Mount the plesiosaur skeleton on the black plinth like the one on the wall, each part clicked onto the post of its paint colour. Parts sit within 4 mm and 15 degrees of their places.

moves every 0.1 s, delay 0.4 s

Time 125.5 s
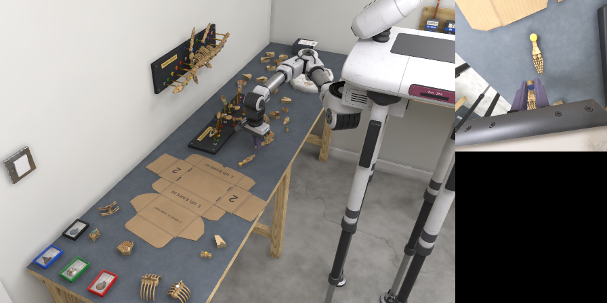C537 R529746592508599508427500569015e585676653

R466488554501475501500
R465489554501470501500
R465490554500467500500
R465491553500463500500
R466493553501460501500
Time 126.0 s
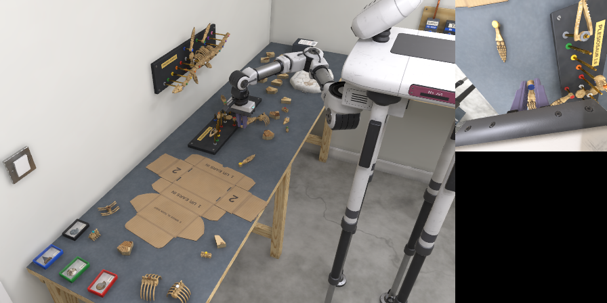C537 R513735619506599509412501548015e590676654

R467497550501458501500
R469501546501457501500
R472509540500460501500
R477518533500465501500
R484531522501475500500
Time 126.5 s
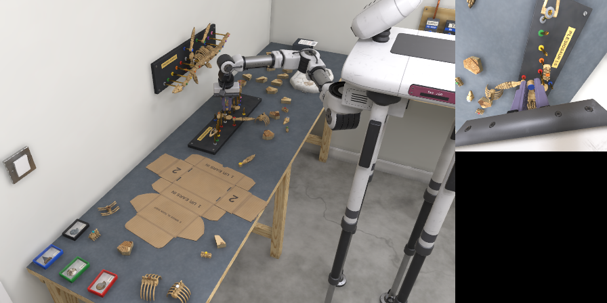C537 R496729647499599510400500490015e586677653

R490540513501485500500
R495537505
R499526502501498501500
R500513499
hold
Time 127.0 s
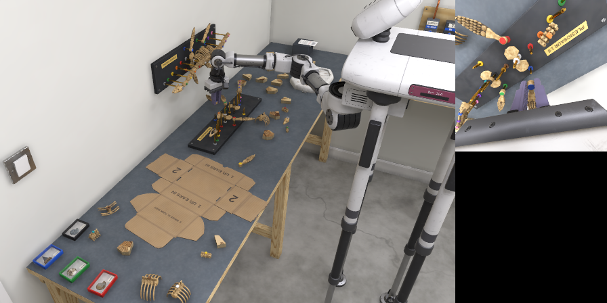C537 R484736667492599507425499434015e578684652

hold
hold
R500502500
R500504500
R500507500
